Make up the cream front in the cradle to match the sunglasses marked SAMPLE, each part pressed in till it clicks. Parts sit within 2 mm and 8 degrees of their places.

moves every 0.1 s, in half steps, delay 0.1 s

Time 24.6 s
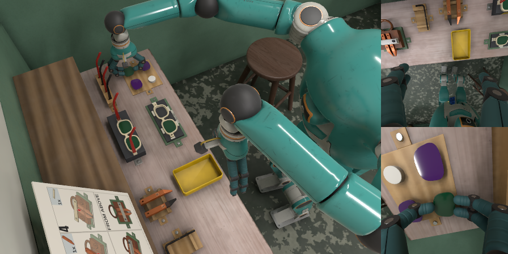C559 R441731445500600500403500475031t500475629i512523630m488523630e512672466 L521673326499600500469500595126t500575645i512426647m488426647e577629279

R502484500i500497499
R504468494m500496499
R511460483500498500500
R532470454500494500500
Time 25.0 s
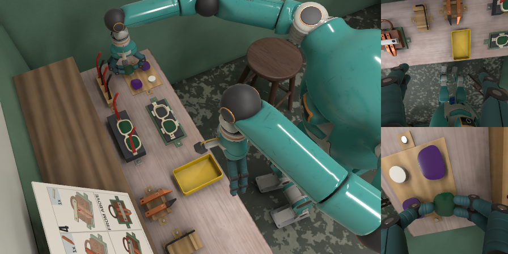C559 R441729445500600500403500475031t500475629i512523630m488523630e513670467 L521673326499600500469500595126t500575645i512426647m488426647e577629279

R552486430500490500500
R563496419500488498500e505494514
R563496417500488498500e500492502
R563496415500488498500e500494496
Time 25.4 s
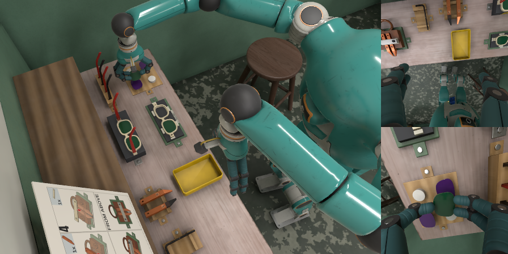C559 R451723431500600500405500469031t500475629i512523630m488523631e514668471 L521673326499600500469500595126t500575645i512426647m488426647e577629279

R563498415500488500500
R563498415498488500500
R563500417498490498500
R554500428500490498500
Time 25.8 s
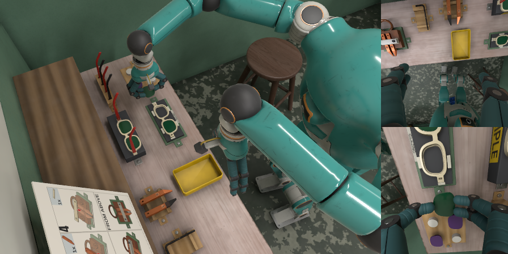C559 R464722412499600500408500460031t500475629i512523630m488523631e513667469 L521673326499600500469500595126t500575645i512426647m488426647e577629279

R545506439500492498500
R527518464500496500500
R511526485500498500500
R502520496
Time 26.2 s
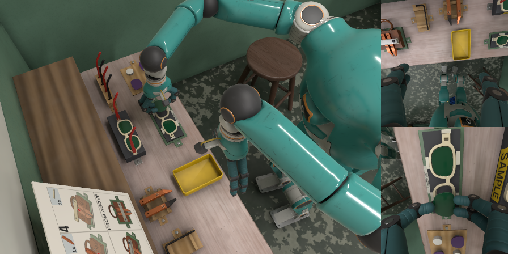C559 R474724399500600500411500455031t500475629i512523630m488523631e512669463 L521673326499600500469500595126t500575645i512426647m488426647e577629279

hold
R500500500
hold
R500500500
R500506500498498500500
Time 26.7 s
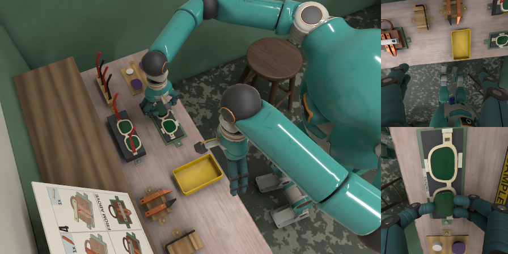C559 R474726399500600500411500455031t500475629i512523630m488523631e511670463 L521673326499600500469500595126t500575645i512426647m488426647e577629279

R498510500
R498512500e500498500
R500510500
R500504500
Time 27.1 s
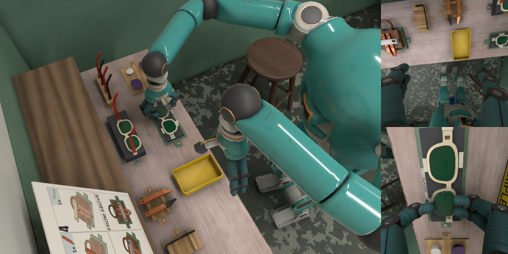C559 R474729399500600500411500454031t500475629i512523630m488523631e512671463 L521673326499600500469500595126t500575645i512426647m488426647e577629279

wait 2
Rt500503499m500497499
Rt500501500i500499500m500499500
Rt500499500i500501500m500501500
Rt500498500i500503500m500502500
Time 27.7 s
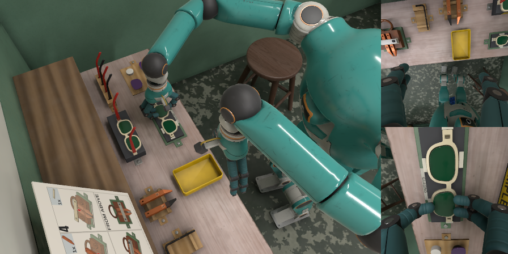C559 R474729399500600500411500454031t500475629i512523630m488523631e512671463 L521673326499600500469500595126t500575645i512426647m488426647e577629279

Rt500496500i500504500m500504500
Rt500498500m500504500
hold
Ri500501500
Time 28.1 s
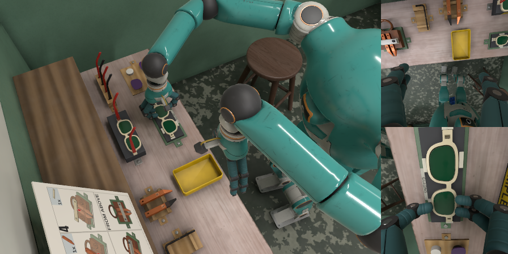C559 R474729399500600500411500454037t500472629i512526630m488526631e512671463 L521673326499600500469500595126t500575645i512426647m488426647e577629279

hold
R500496500
R500494500t500506500i500496500m500496500
R500494500t500513500i500488500m500488500
R500496500i500488500m500488500
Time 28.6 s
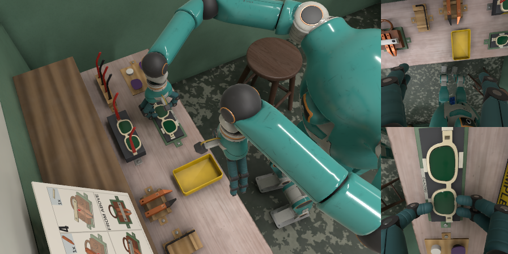C559 R474728399500600500411500454036t500473629i512526630m488527631e512670463 L521673326499600500469500595126t500575645i512426647m488426647e577629279

Rt500509500i500489500m500489500
Rt500505500i500495500m500495500
R498500502t500496499i500498499m500498499
Rt500505495i500491496m500491496
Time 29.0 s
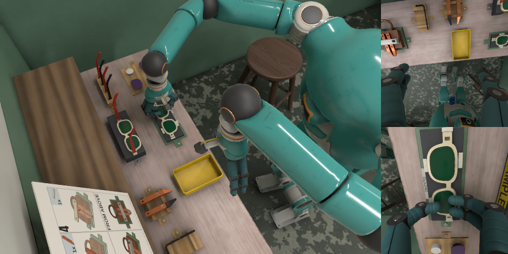C559 R474728399500600500411500454011t500485630i512513631m488514631e512670463 L521673326499600500469500595126t500575645i512426647m488426647e577629279

R500500500t500500499i500499500m500499500
Rt500507496i500494497m500494497
Rt500500503i500503502m500503502
R500506500502500500500
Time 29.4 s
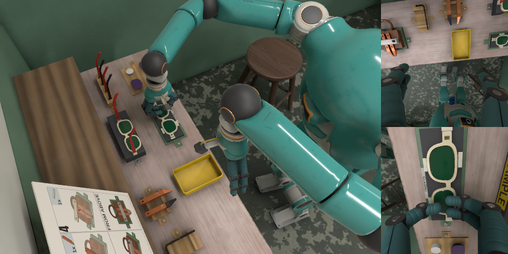C559 R474728399500600500411500454006t500487627i512509629m488510629e512670463 L521673326499600500469500595126t500575645i512426647m488426647e577629279

R502512502t500498503m500503502
R502514502
R502514502
R502514500
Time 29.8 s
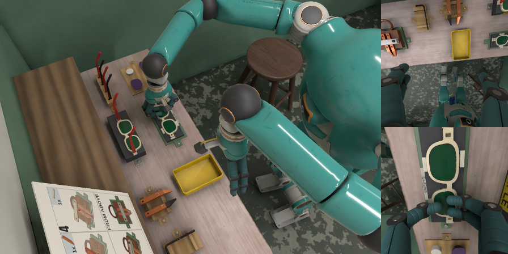C559 R474729399500600501411500454007t500487629i512511630m488512631e512671463 L521673326499600500469500595126t500575645i512426647m488426647e577629279

R502518500
R502524502i500501501
R502528502
R502528502502500496500i500501502
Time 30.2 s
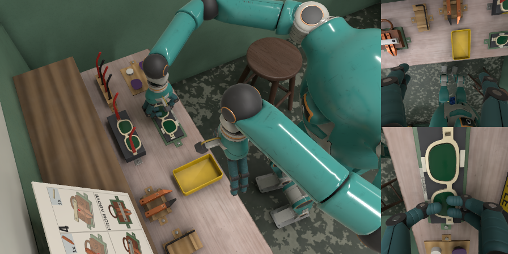C559 R474730399499600500411499454008t500487628i512511629m488512629e512671464 L521673326499600500469500595126t500575645i512426647m488426647e577629279

Rt500500502i500502503m500501502
R504526502t500501501i500501502m500501502
Rt500503499i500499500m500499500
R504522502t500505498i500497499m500497499
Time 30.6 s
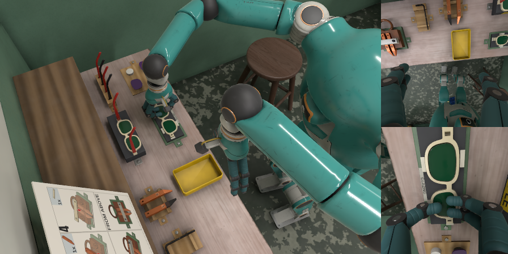C559 R474730399500600500411500454007t500487628i512511629m488511629e512672463 L521673326499600500469500595126t500575645i512426647m488426647e577629279

R502506502i500498500
R500484502
R498462500t500500501i500500502m500500502
R498446500t500495503i500504503m500504503
